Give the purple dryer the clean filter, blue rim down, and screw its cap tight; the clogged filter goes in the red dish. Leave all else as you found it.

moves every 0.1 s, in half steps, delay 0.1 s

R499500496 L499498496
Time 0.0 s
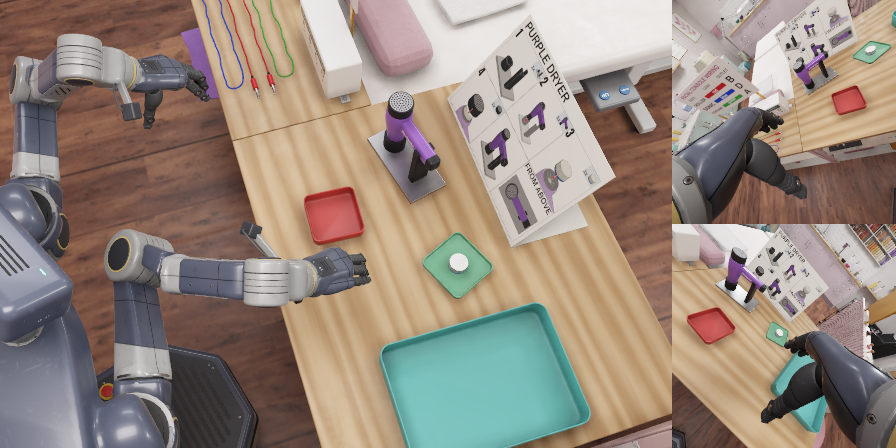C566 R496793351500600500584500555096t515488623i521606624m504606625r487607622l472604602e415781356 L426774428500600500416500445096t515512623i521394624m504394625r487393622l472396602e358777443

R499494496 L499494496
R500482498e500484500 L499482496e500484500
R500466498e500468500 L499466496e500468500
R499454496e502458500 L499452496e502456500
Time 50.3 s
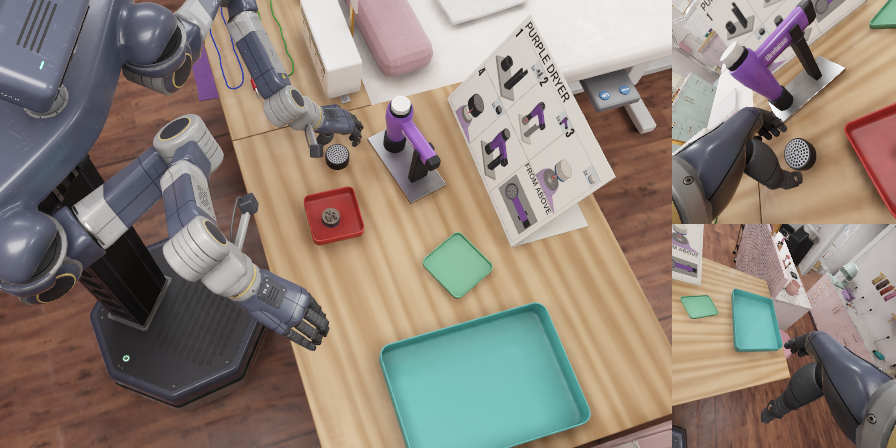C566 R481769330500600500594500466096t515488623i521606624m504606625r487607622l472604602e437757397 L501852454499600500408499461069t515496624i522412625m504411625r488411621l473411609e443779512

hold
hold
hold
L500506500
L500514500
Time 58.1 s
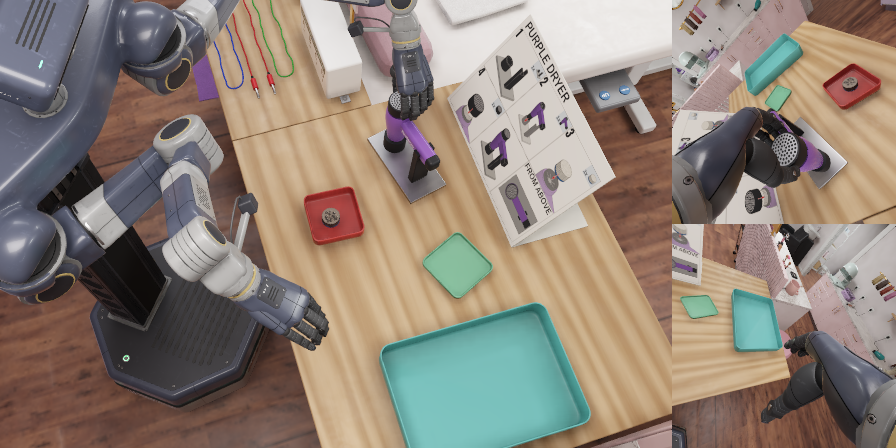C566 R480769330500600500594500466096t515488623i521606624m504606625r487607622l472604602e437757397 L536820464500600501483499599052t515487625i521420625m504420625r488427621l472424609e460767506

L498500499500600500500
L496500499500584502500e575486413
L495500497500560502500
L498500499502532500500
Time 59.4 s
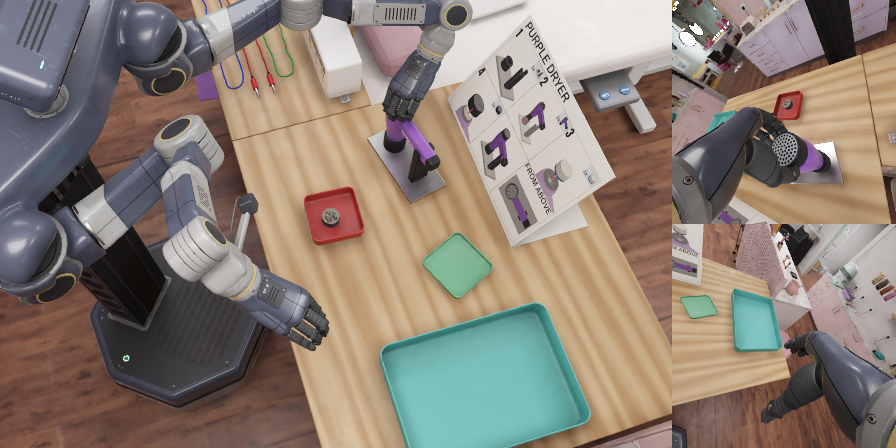C566 R481769330500600500594500466096t515488623i521606624m504606625r487607622l472604602e437757397 L536820464500600500564500576052t515487625i521419625m504420625r488427621l472424609e481764485

L498500499500472500500t500503500i500497500m500497500r500496500l500496500
L496498499500450500500t500504500i500496500m500496500r500495500l500495500e463508549
L496498499502424500500t500505500i500495500m500495500r500489500l501490500
L496498499501406498500i500497500r500490500l501492501e424510583
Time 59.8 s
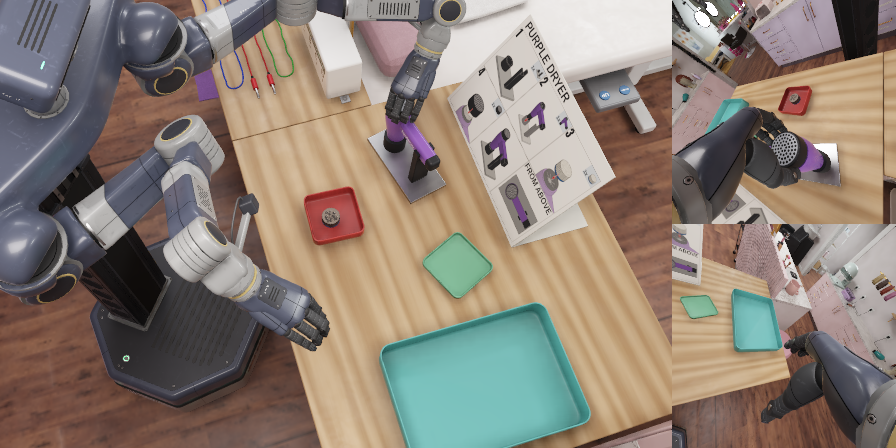C566 R481769329500600500594500466096t515488623i521606624m504606625r487607622l472604602e437757397 L536820463500600500547500588059t515490625i521416625m504416625r488423621l472420609e477765491

L496496499500398498500
L496494499498396499500l500499500e414500567
L498496499498398499500l500498500
L498498499500400498500e430466542
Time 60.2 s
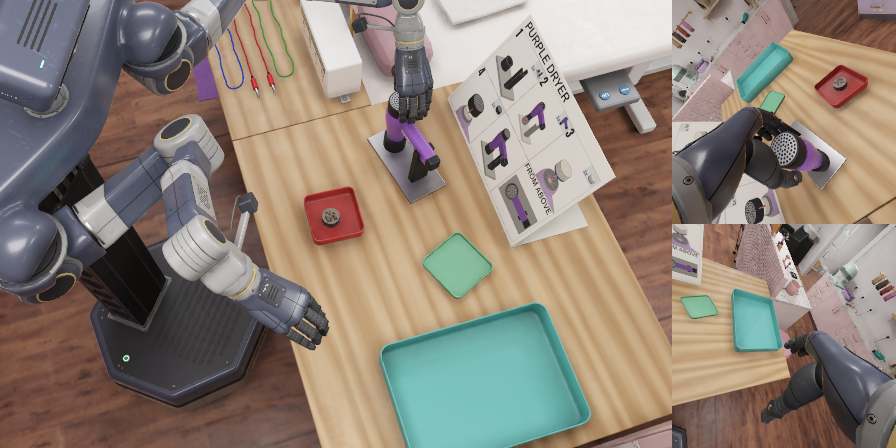C566 R480768330500600500594500466096t515488623i521606624m504606625r487607622l472604602e437757397 L536820464500600501484499599066t515494625i521413625m504413625r488413621l473412609e459766507

L497498497500412498500e453438526
L498496499500426498500
L498496499500432500500e495418495
L496498499500436500500
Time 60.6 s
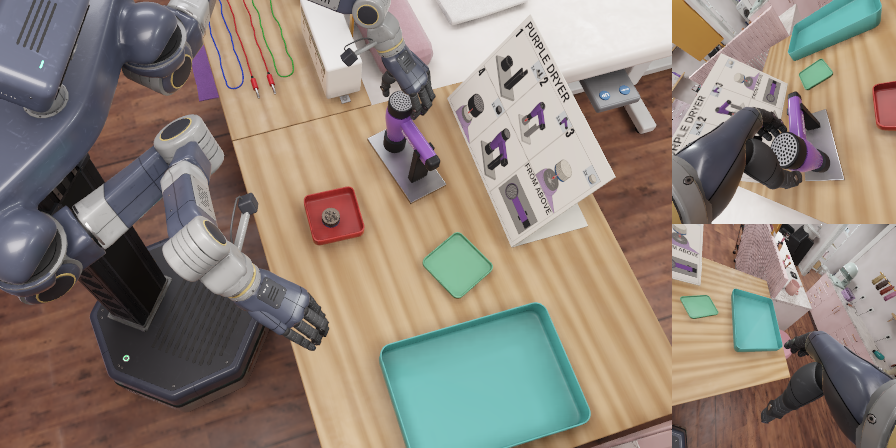C566 R480768330500600500594500465096t515488623i521606624m504606625r487607622l472604602e437757397 L536820464500600501420499560066t515494625i521413625m504413625r488413621l473412609e448755513

L496498499500440498500e512434481
L495498497500442500500e513472486
L497498497500438500500e519512493
L500498498500426500500e529528493
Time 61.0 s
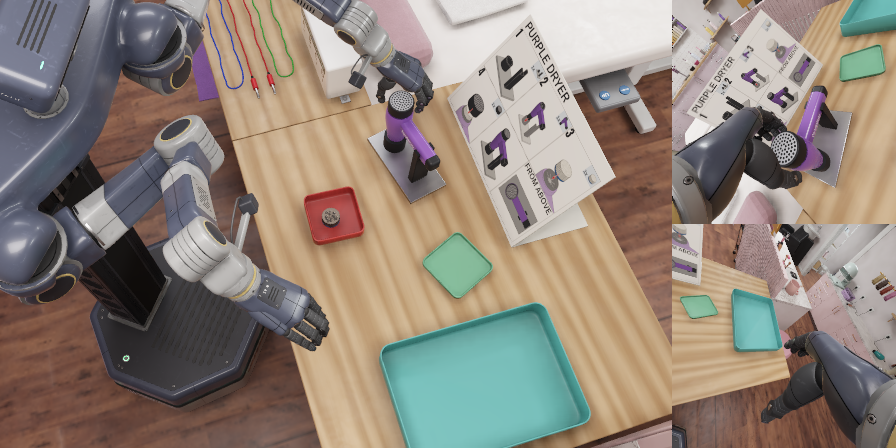C566 R481769329500600500594500465096t515488623i521606624m504606625r487607622l472604602e437757397 L536820464499600501402499518066t515494625i521413625m504413625r488413621l473412609e449741510

L500498500500418498500
L500498500500410498500
L498498499500400500500e574504450
L498496499502396501500
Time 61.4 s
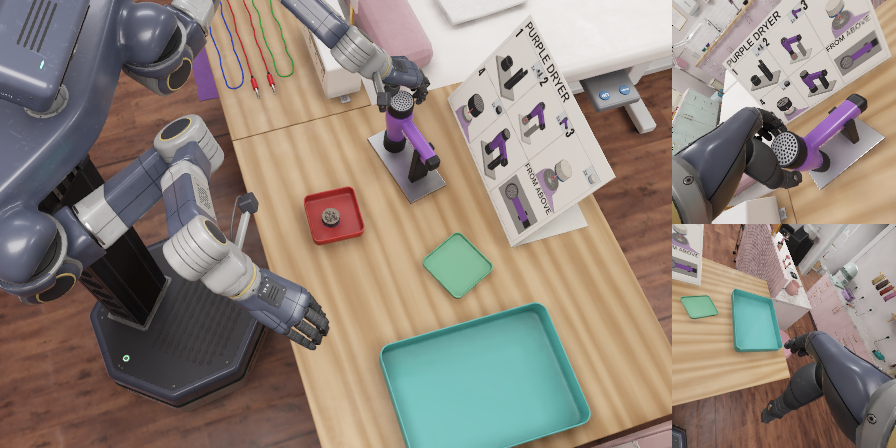C566 R481769330500600500594500466096t515488623i521606624m504606625r487607622l472604602e437757397 L536820464500600499409499459066t515494625i521413625m504413625r488413621l473412609e458745507

L498498499502394501500e578512433
L498500499500394502500
L496498499500396502500
L494498500500396502500e555530432
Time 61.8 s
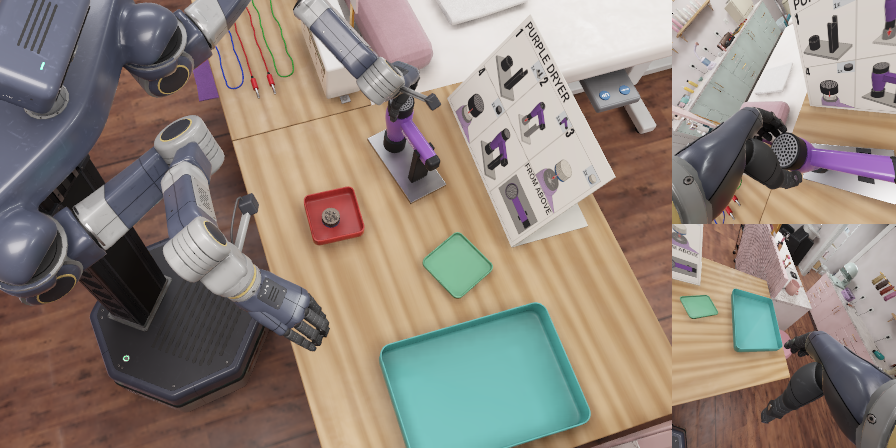C566 R481769329500600500594500465096t515488623i521606624m504606625r487607622l472604602e437757397 L536820464501600499465500406066t515494625i521413625m504413625r488413621l473412609e474748493

L494500500500398502500e548504428
L495500497500414502500e535488435
L497496497500436500500e525494452
L496496499500464500500
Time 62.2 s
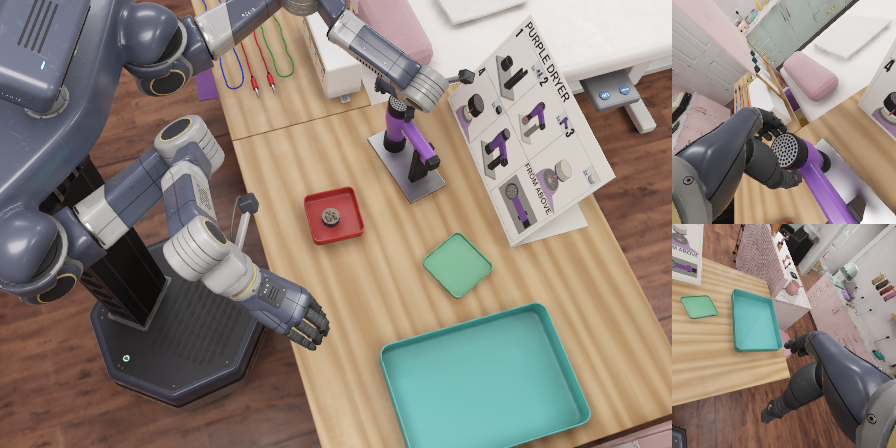C566 R481769330500600500594500466096t515488623i521606624m504606625r487607622l472604602e437757397 L536820464500600500537500407066t515494625i521413625m504413625r488413621l473412609e484750480

L496498499
hold
L498498499500500500500
hold
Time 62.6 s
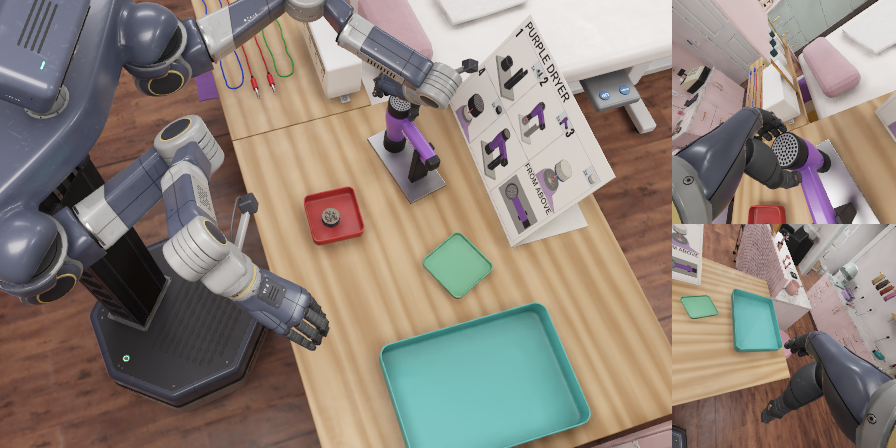C566 R481769330500600500594500466096t515488623i521606624m504606625r487607622l472604602e437757397 L536820464500600500551500414066t515494625i521413625m504413625r488413621l473412609e485750477

Lt500498500i500503500m500503500r500503500l499500500
Lt500496500i500505500m500505500r500505500l499502500
Lt500495500i500505500m500505500r500505500l499502500
Lt500496500i500505500m500505500r500505500l500500499
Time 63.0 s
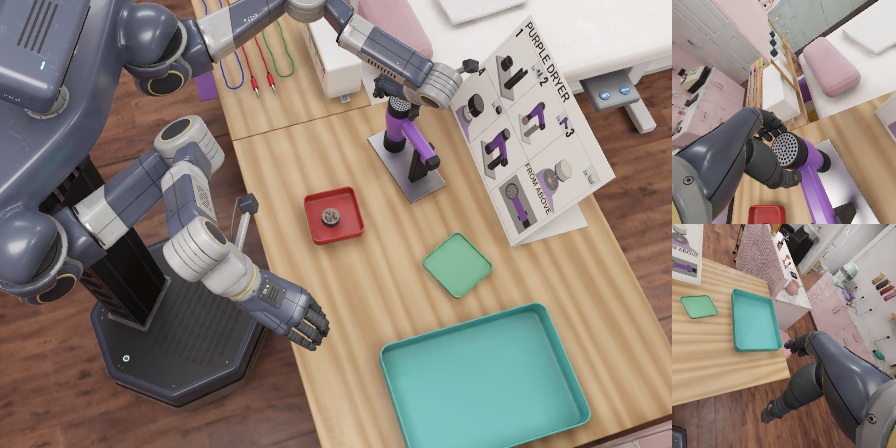C566 R481769330500600500594500466096t515488623i521606624m504606625r487607622l472604602e437757397 L536820464500600500552500414062t515493625i521416625m504416625r488415621l473414610e485750477

L496498499500502500500t500496500i500504500m500504500l499498498
Lt500496500i500501500
L498498499500504500500t500497500i500502500m500501500r500505500l499503498
L498498499500522500500t500488499i500506500m500502500l500507500e497486503
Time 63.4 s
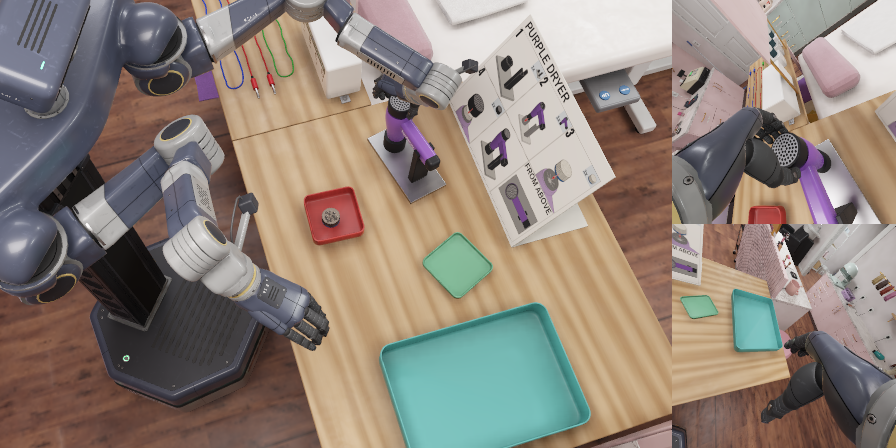C566 R481769330500600500594500466096t515488623i521606624m504606625r487607622l472604602e437757397 L536820464500600500551500414054t515489625i521419625m504420625r488420621l473416610e485750477

L498498499500544500500t501480497i500511499m500505499l500506500
L498498499500570498500
L496498501500592500500t500483498i499512499m500507499r500503500l500503500
L496498501500600500500t500488499i499510499m501506499e455496567
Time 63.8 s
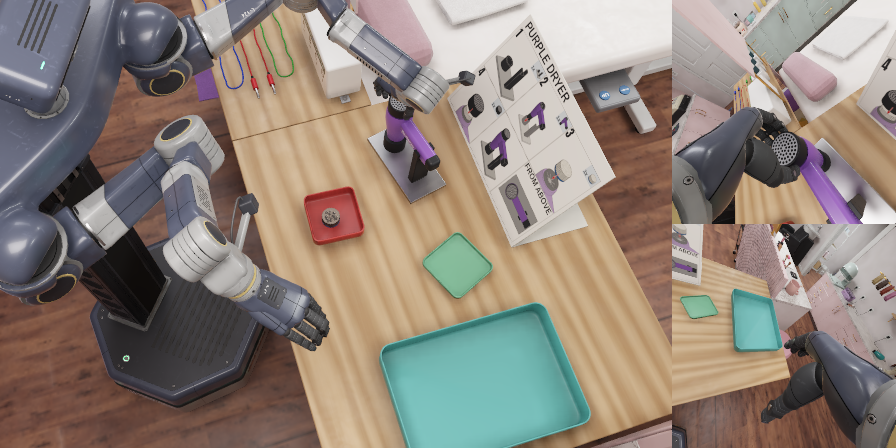C566 R481769329500600500594500466096t515488623i521606624m504606625r487607622l472604602e437757397 L536820463500600500521500402051t516486624i522419626m504420625r488424621l472423609e482746481

L496498499500602500500t499490499i499508499m501505499e447512575
L498498499500602498500t499492499i500506499m501503499
L498498499498604499500t499494499i500505499e430490567
L498498499498604500500
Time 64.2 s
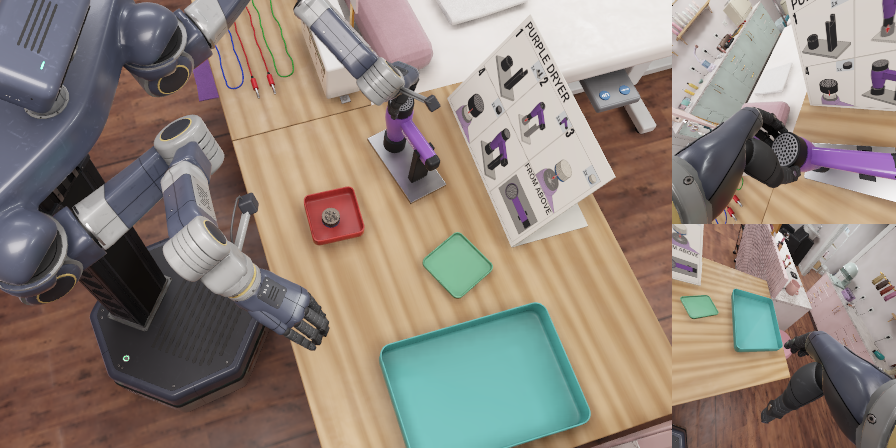C566 R481769330500600500594500466096t515488623i521606624m504606625r487607622l472604602e437757397 L536820464499600500454500411051t516487625i521420625m504421625r488427621l472425609e470745496

L498498499500602500500t499494500m500503500e425496556
L498498499500592498500t499493500
L496498499498582499500e446502532
L496498499498574500500t500492499
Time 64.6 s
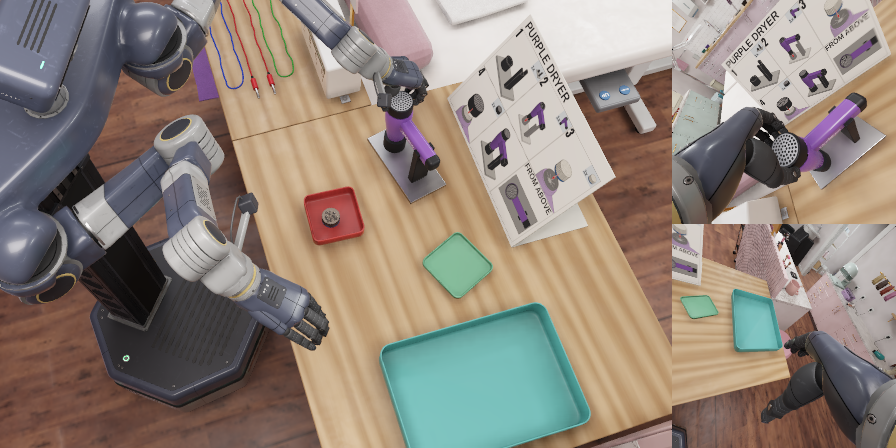C566 R481768330500600500594500466096t515488623i521606624m504606625r487607622l472604602e437757397 L536820464499600501405499469052t515488624i521420625m504421625r488427621l472425609e455744508

L498498500498568500500t500493499
L500498500498564499500
L500498500498562499500t500494500e487544514
L498498500498564500500
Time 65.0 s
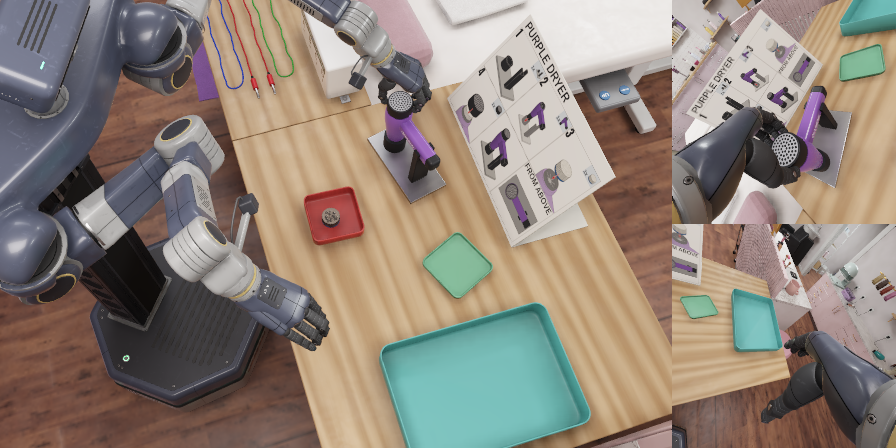C566 R481769330500600500594500466096t515488623i521606624m504606625r487607622l472604602e437757397 L536820463500600501404499529052t515488624i521420625m504421625r488427621l472425609e447748513

L498498500500568500500
L498498499500572500500e521562493
L498498499500584500500
L498498499502598500500e563540464
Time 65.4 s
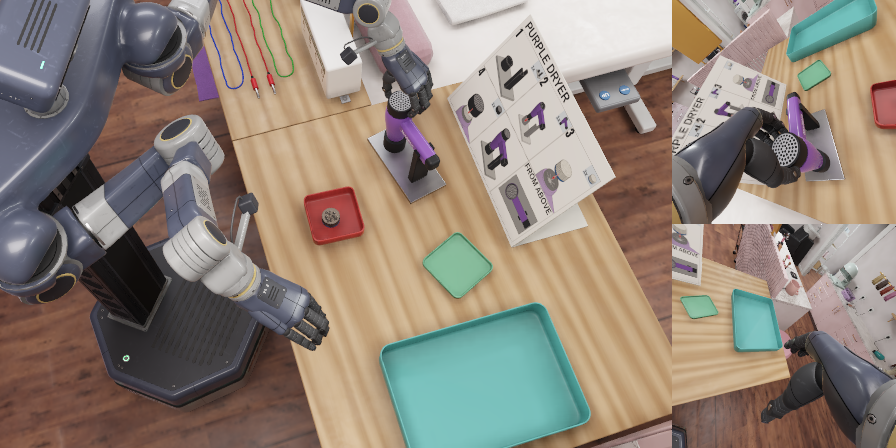C566 R481769330500600500594500466096t515488623i521606624m504606625r487607622l472604602e437758397 L536820464500600500431500572052t515488625i521420625m504421625r488427621l472425609e449761513

L498500499500604500500
L496500499500604500500e593506433
L496500499500604500500
L496498499502602500500
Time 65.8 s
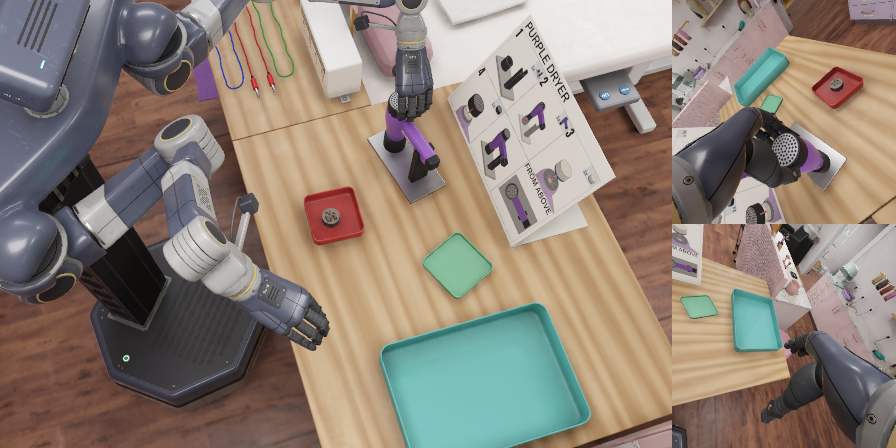C566 R481769330500600500594500466096t515488623i521606624m504606625r487607622l472604602e437757397 L536820464500600500499500600052t515488625i521420625m504421625r488427621l472425609e465767503

L496498499502586500500
L496498499502566500500
L496498501502538500500
hold
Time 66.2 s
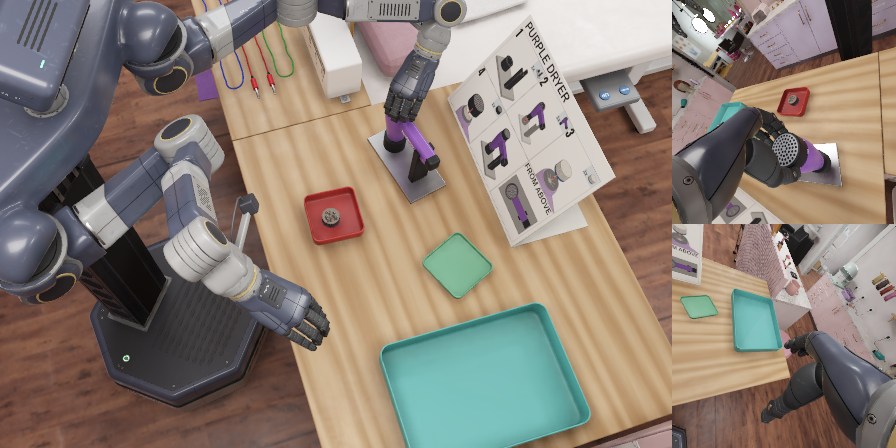C566 R481769330500600500594500466096t515488623i521606624m504606625r487607622l472604602e437757397 L536820463500600499555501583052t516488625i521420625m504421625r488427621l472425609e480765487

hold
hold
hold
hold
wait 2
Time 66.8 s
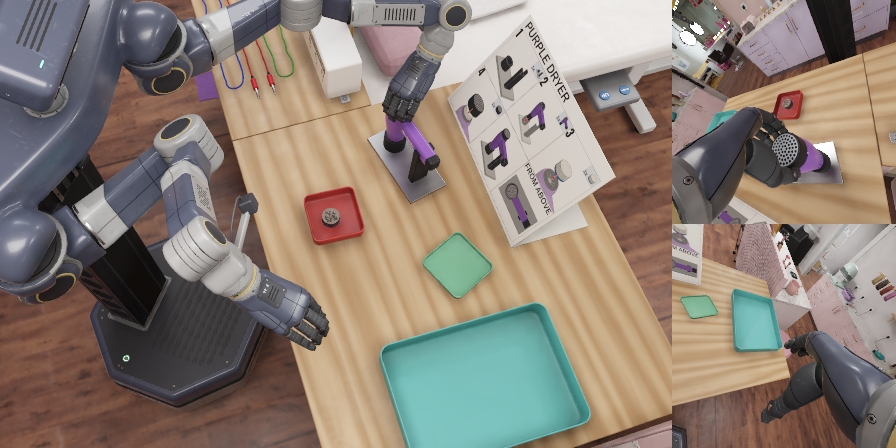C566 R481769330500600500594500466096t515488623i521606624m504606625r487607622l472604602e437757397 L536820464500600500564500577052t515488625i521420625m504421625r488427621l472425609e481765485

hold
Lt500496500i500502500m500501500
Lt500499500i500501500
L496500499500498500500t500501500i500499500m500499500r500499500l500499500e505496497
L496500499500492500500t500503500i500497500m500497500r500497500l500497500e497494505
L496498501500472500500t500504500i500496500m500496500r500495500l500495500
L498498500500448500500t500506500i500494500m500492500r500491500l500491500
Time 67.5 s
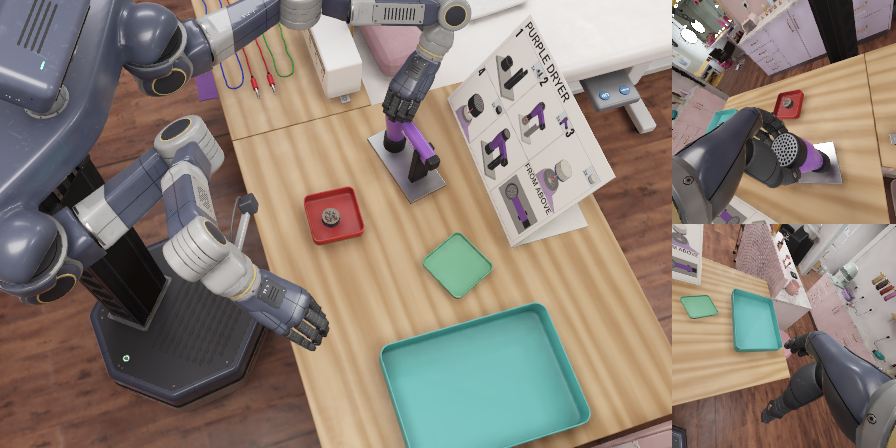C566 R481769330500600500594500466096t515488623i521606624m504606625r487607622l472604602e437758397 L536820464500600500563500578055t515489625i521419625m504420626r488427621l472424609e480764486

L496498499500424500500t500503500m500494500r500488500l501491500
L496498499500404500500e420512582
L496496499500394498500
L495496497500392498500l500498500e410500568
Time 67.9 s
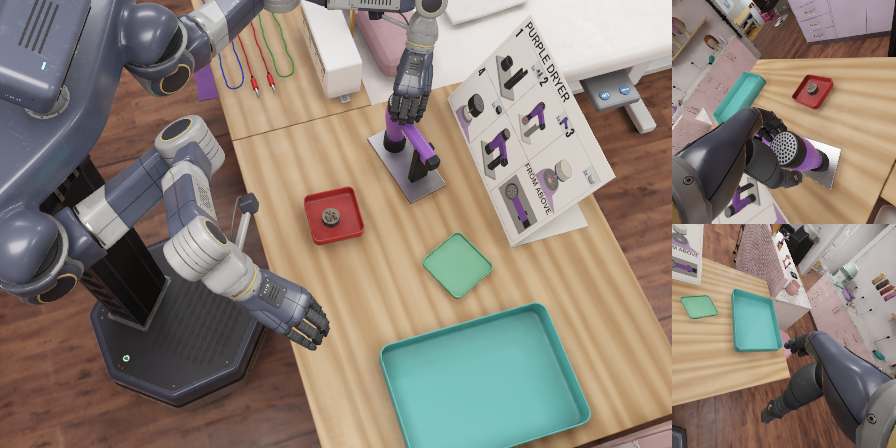C566 R481769330500600500594500466096t515488623i521606624m504606625r487607622l472604602e437757397 L536821464500600501512499599066t515494625i521413625m504412626r488414621l473413609e468766500

L497496497500394498500
L499498496500398498500l499498500e436454539
L497498497500412498500e456432523
L498498499500428498500
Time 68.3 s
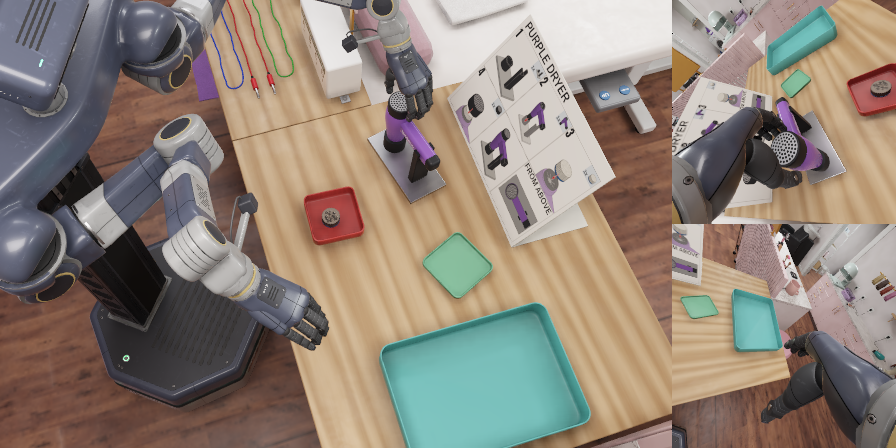C566 R480769330500600500594500466096t515488623i521606624m504606625r487607622l472604602e437757397 L536820464499600501437499578067t515494625i521413625m504412626r488412621l473411609e450762512

L498498499500434498500l500499500e498420492
L498498499500436500500
L495498497500440500500e515440480
L495498497500442500500e514486490
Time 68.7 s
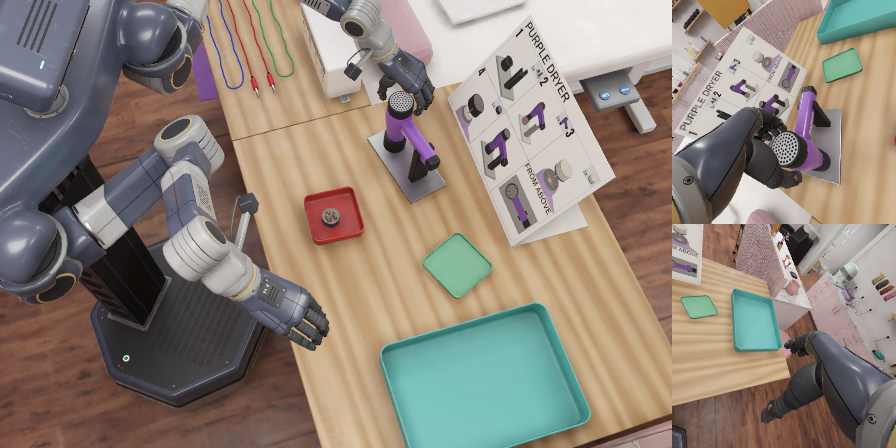C566 R481768330500600500594500465096t515488623i521606624m504606625r487607622l472604602e437757397 L536820464499600501407499536067t515494625i521413625m504412626r488412621l472411609e448744511

L497498497500440500500e516522498
L500498500500428498500e529534493
L500498500500414498500
L500498498500404500500e570508458
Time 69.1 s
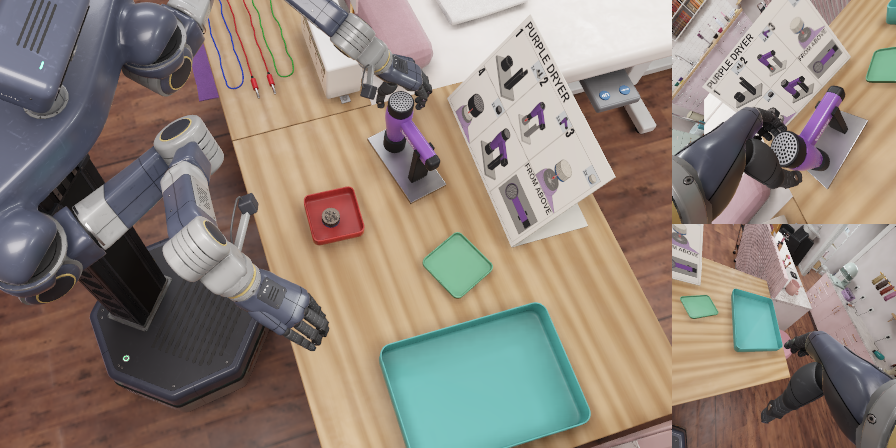C566 R481769330500600500594500466096t515488623i521606624m504606625r487607622l472604602e437757397 L536821464499600500401499489067t515494625i521413625m504412626r488412621l472410609e452745510

L500498498500398500500
L498498499502394500500e581510436
L496498499502392501500
L498498499500392502500e571522429
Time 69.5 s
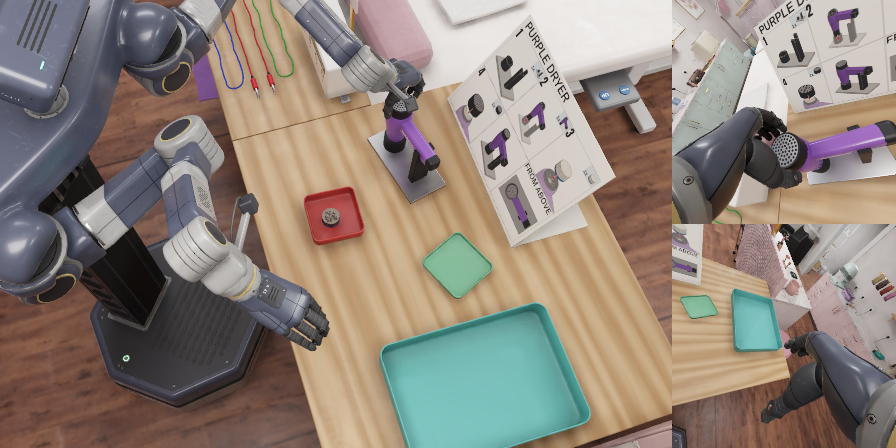C566 R481769330500600500594500466096t515488623i521606624m504606625r487607622l472604602e437757397 L536820464500600499428499430067t515494625i521413625m504412626r488412621l472410609e467747500

L495498497500392502500
L495498497500406502500e548526438
L495500497500428502500e534506448
L496498499500456502500
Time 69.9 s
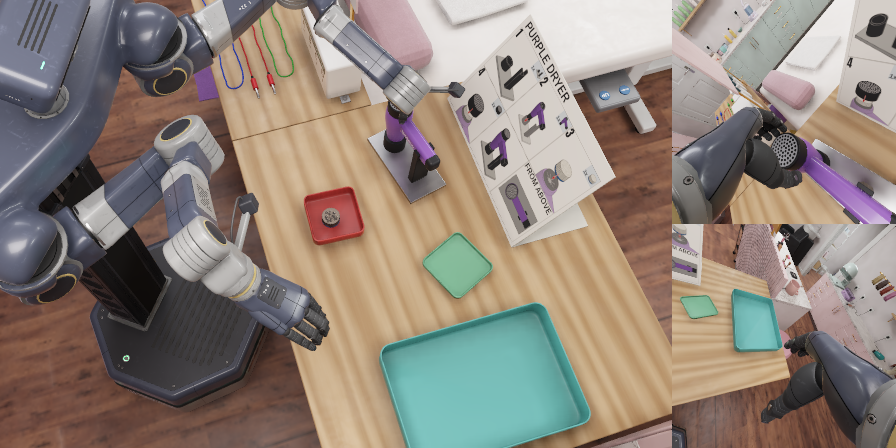C566 R481769330500600500594500465096t515488623i521606624m504606625r487607622l472604602e437757397 L536820464500600499508499400067t515494625i521413625m504412626r488412621l472410609e480752486

Le507496486
L496498499500496500500
hold
Lt500501500i500502501m500501500r500501500
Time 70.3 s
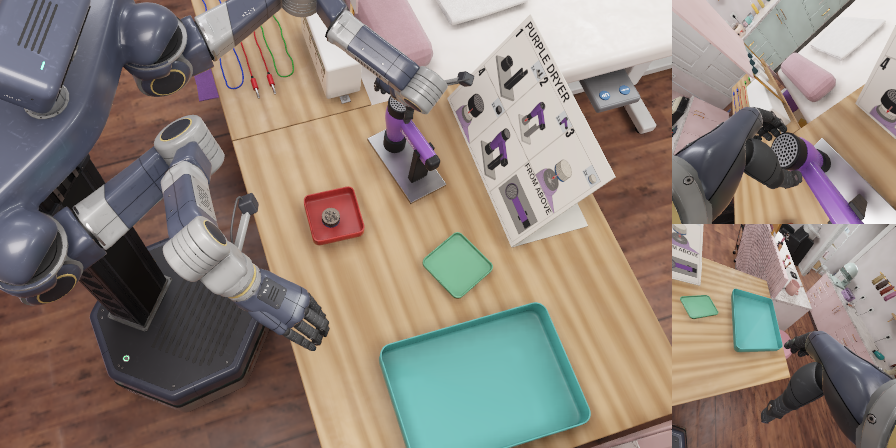C566 R481769330500600500594500466096t515488623i521606624m504606625r487607622l472604602e437757397 L536820464500600500528500404067t515494625i521413625m504412626r488412621l472410609e483751482

Lt500492500i500506501m500509500r500505500l500509500
Lt500489500i500505500m500510500l500510500
Lm500505500r500505500l500503500
Lt500503500i500504500m500503500r500505500l500501500
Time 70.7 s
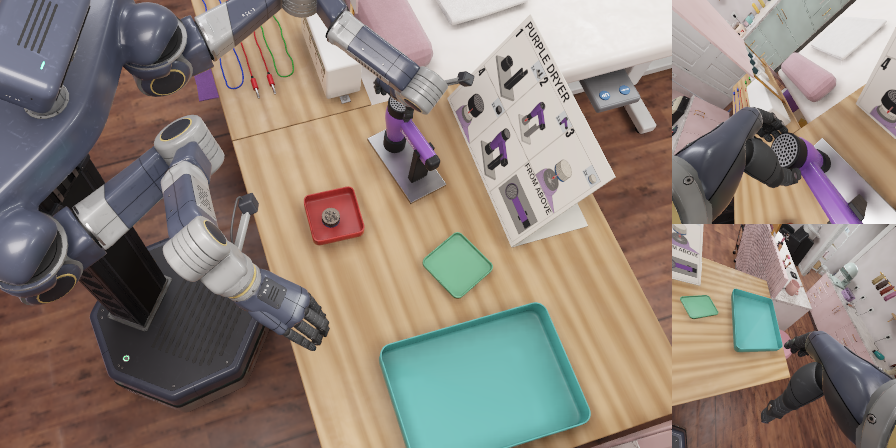C566 R481769330500600500594500466096t515488623i521606624m504606625r487607622l472604602e437757397 L536820464500600500528500404055t515489625i521417626m504420626r488416621l472419609e483752482

Lt500501500i500501500m500501500r500507500l500504500
Lt501487498i499507499m500504499
Lt502474495i499512498m500507498
Lt502468493i499515498m500509498
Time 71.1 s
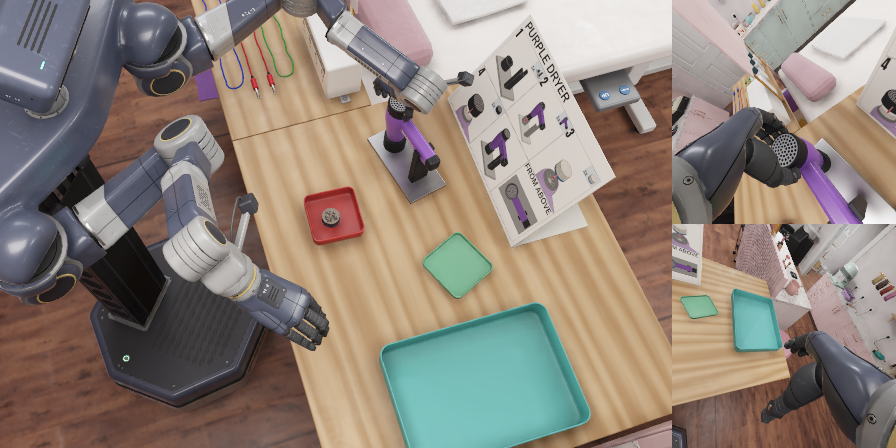C566 R481769330500600500594500466096t515488623i521606624m504606625r487607622l472604602e437757397 L536820464500600500528500404053t515488625i521420625m504421626r488424621l472422609e483752482

L498498499500516500500t501474495i500514498
L498498499500540500500t501477496m501511498r500503500l500503500
L496498501500568498500t501481497i500512499m501510498e474474535
L496498501500592498500t500484498i500510499m501507499
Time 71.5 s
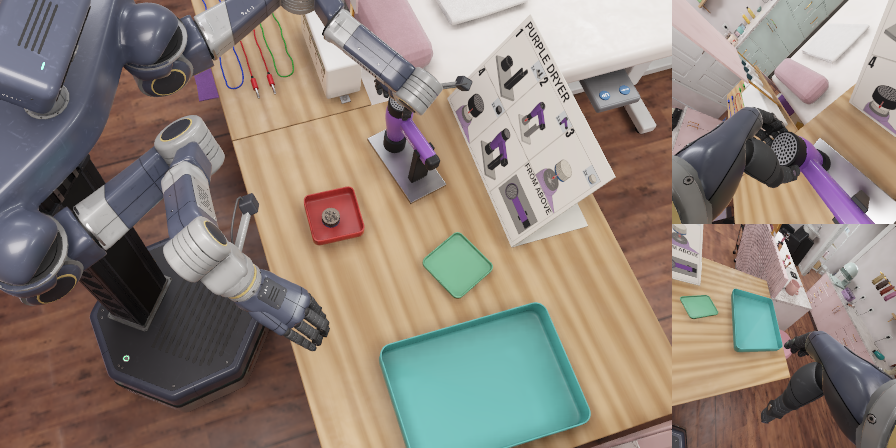C566 R481769329500600500594500466096t515488623i521606624m504606625r487607622l472604602e437757397 L536820464500600500519500402050t515486624i521420625m503421625r488424621l472423609e481751484

L496498499500604500500t500487498i499509499
L498498499500606500500t499488499i499508500e436500572
L498498499498608500500t499489499
L498498499498608500500t499489499i500507499m500506499e422500565
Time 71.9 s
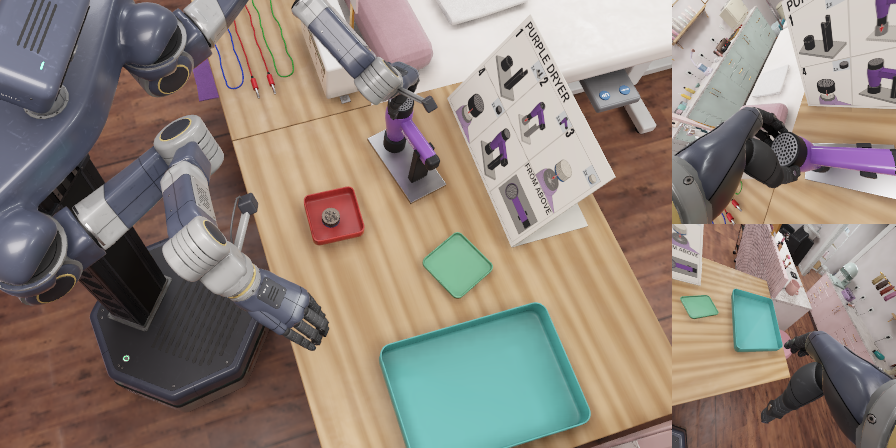C566 R480769330500600500594500466096t515488623i521606624m504606625r487607622l472604602e437757397 L536821464499600500443500418051t516487624i521420625m504421626r488427621l472425609e470746497

L498498499500600498500t499489499m500505499
L495498497500590498500i500506499e436502541
L495498497498584500500
L498498499498574500500
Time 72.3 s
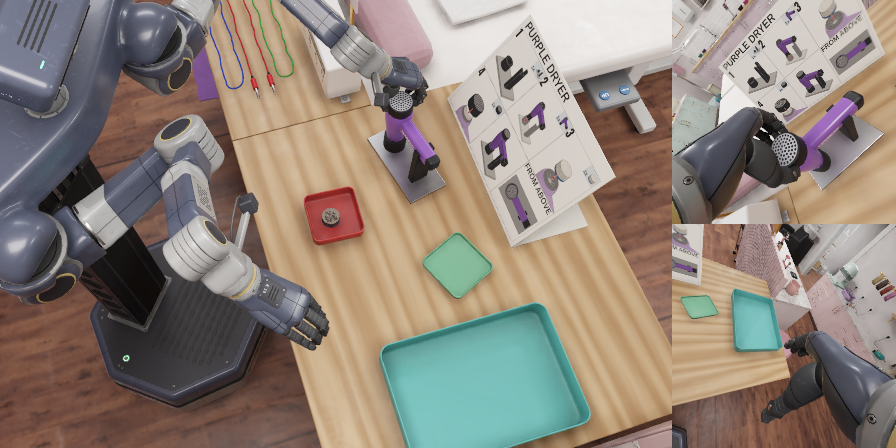C566 R481769330500600500594500466096t515488623i521606624m504606625r487607622l472604602e437757397 L536821464499600501402500480051t515487625i521420625m504422626r488427621l472425609e454746509

L498498500498566500500
L498498500498564500500
L498498500498564500500e494546508
L498498500498566500500e501554504
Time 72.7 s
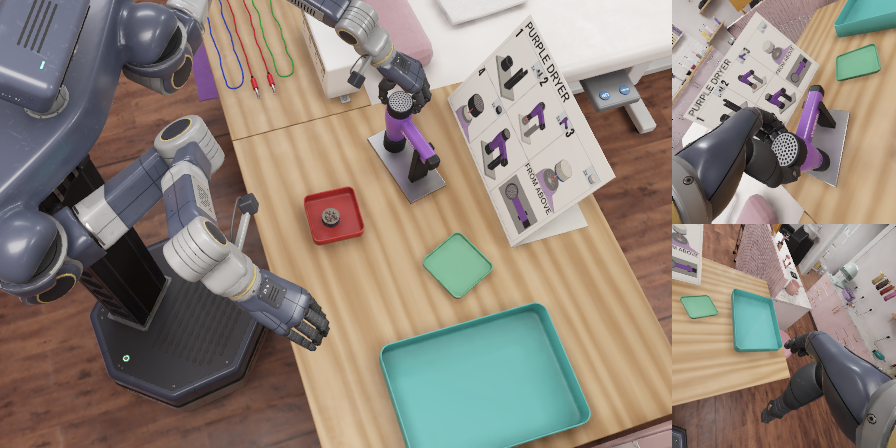C566 R481769330500600500594500466096t515488623i521606624m504606625r487607622l472604602e437757397 L536821464499600501404499527051t515487625i521420625m504421626r488427621l472425609e447751513

L498498500498570500500
L498498499500576500500e528556487
L498498499500588500500
L498498499500598500500e572532457
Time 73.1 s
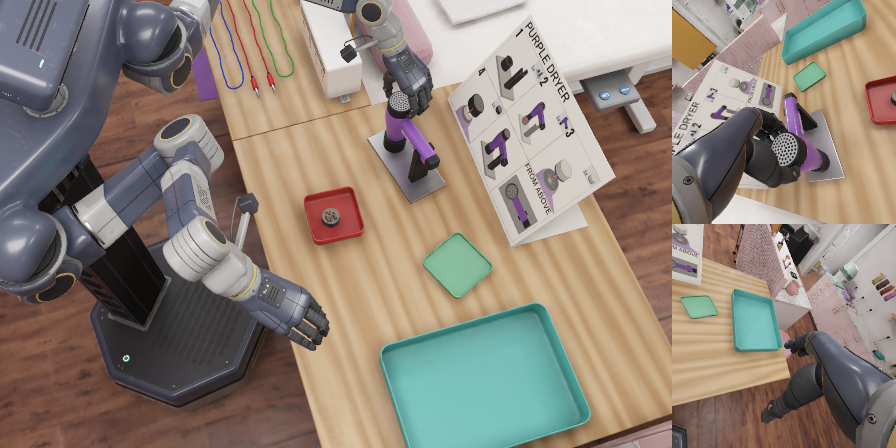C566 R481769330500600500594500466096t515488623i521606624m504606625r487607622l472604602e437757397 L536821464500600500435500576051t515487625i521420625m504421626r488427621l472425609e449763513

L498498499500604500500
L498498499502608500500e595498427
L496498499502608500500
L496498499502600500500e588482408
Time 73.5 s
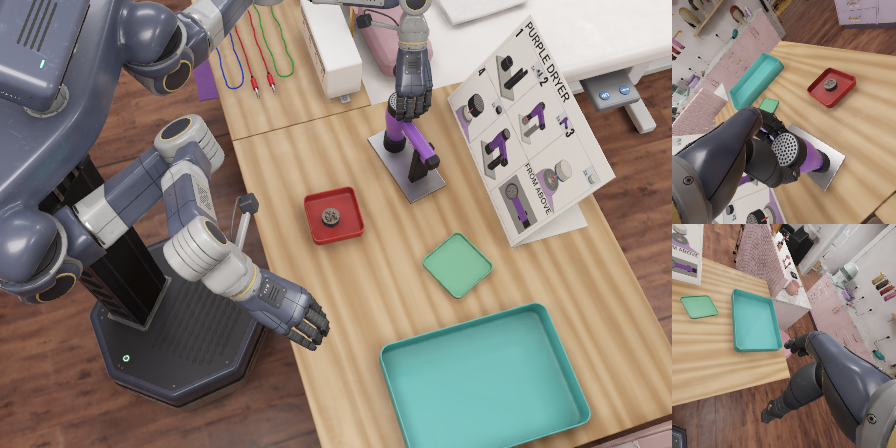C566 R481769330500600500594500466096t515488623i521606624m504606625r487607622l472604602e437757397 L536821464500600500507500600051t515487625i521420625m504422626r488427621l472425609e466767501

L496498499502580500500t497488499i500507500
L496496499502554500500
L494496500502526500500t494488498
hold
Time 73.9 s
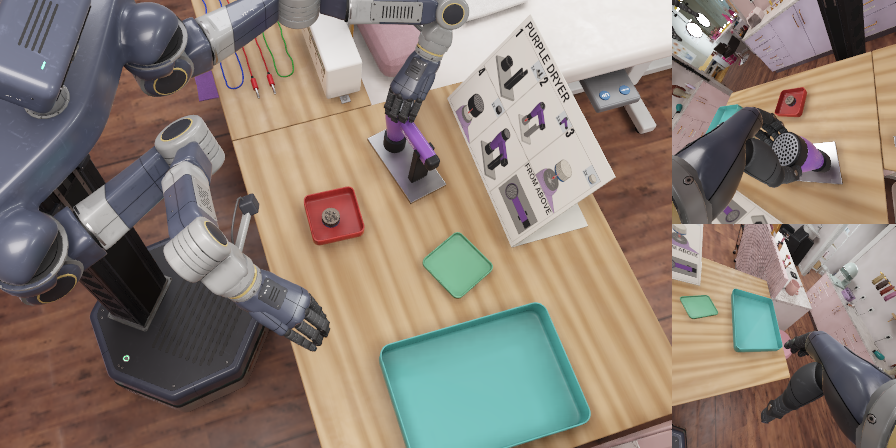C566 R481769329500600500594500466096t515488623i521606624m504606625r487607622l472604602e437757397 L536821464501600500562500579051t518487625i521420626m503422625r488427621l472425609e480764486

Lt492489498
hold
L496498499t495494499i500504499m501503499
L496498499500502500500t500499500i500501500m500501500
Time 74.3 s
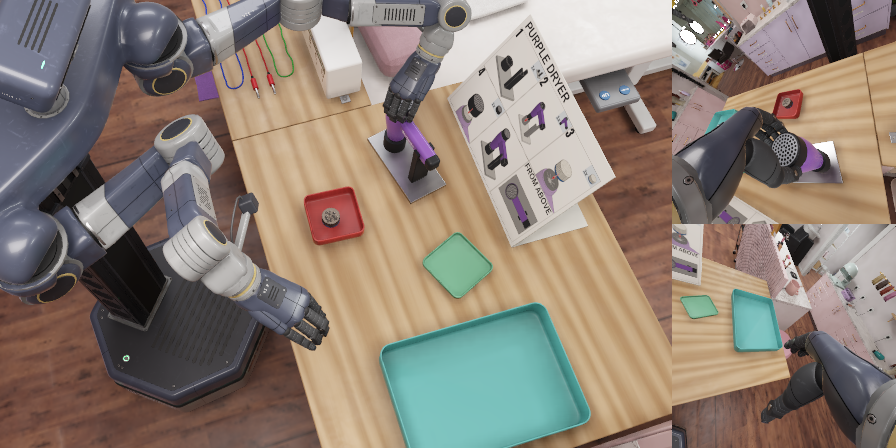C566 R481769330500600500594500466096t515488623i521606624m504606625r487607622l472604602e437757397 L536821464501600500564500577051t518488624i521420626m503422625r488427621l472425609e481764485

Lt501501500i500499500m500499500r500499500l500499500
Lt501502500i500497500m500497500r500497500l500497500
Lt500503500i500496500m500496500r500495500l500495500
Lt499505500i500494500m500492500r500491500l500491500
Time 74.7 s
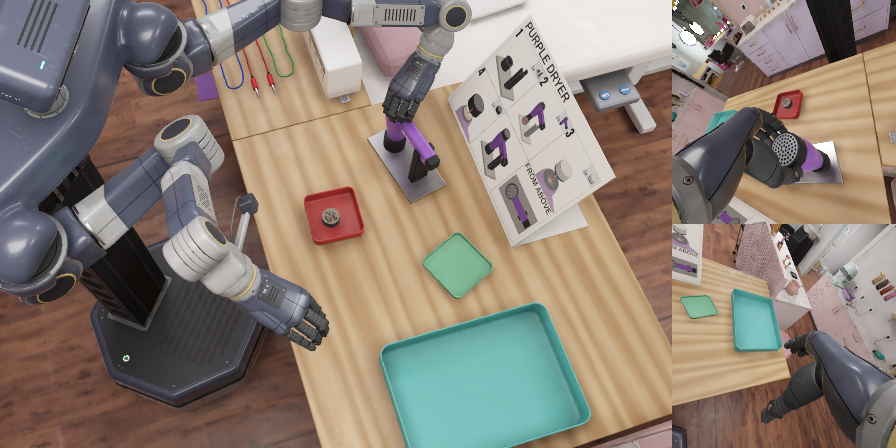C566 R481769330500600500594500465096t515488623i521606624m504606625r487607622l472604602e437757397 L536821464500600500564500577056t519490624i521418626m502420626r488425621l472423609e481764485

L496492499500498500500t498506500i500493500m501491500r500486500l501489500
L496482499500492500500t497504500
L495464497500482500500i500498500
L491442496500468500500l500497499e474474537
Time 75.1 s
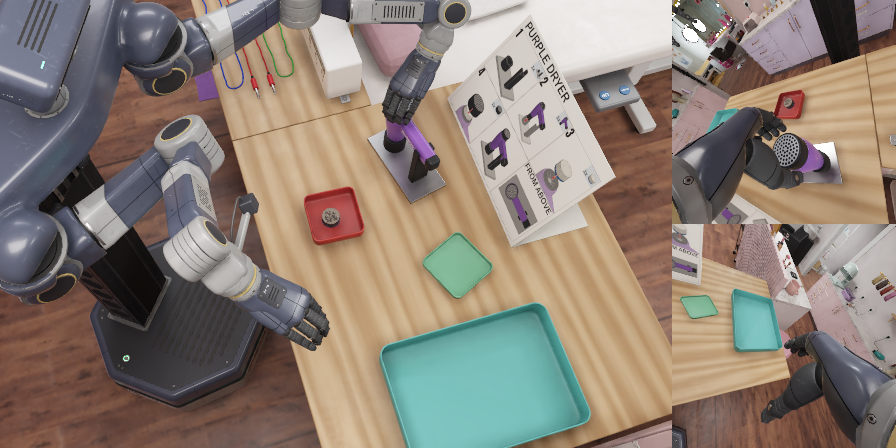C566 R481769330500600500594500466096t515488623i521606624m504606625r487607622l472604602e437757397 L536818464500600500561500579070t516495624i521411626m503411626r488411621l473411609e480764486

L481432497500456500500
L462440497500444500500
L449452492500438500500
L444460491500436500500e406490575
